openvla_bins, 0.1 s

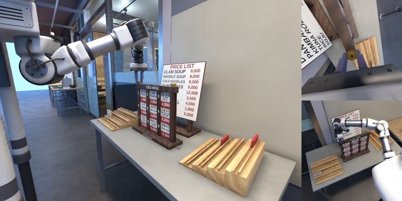R -80 -131 979, 2 98 19, -86 11 -49, 27. Base. Camera 391, -1 -98 -18

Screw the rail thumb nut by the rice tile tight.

128 128 128 128 128 128 112 128 128 128
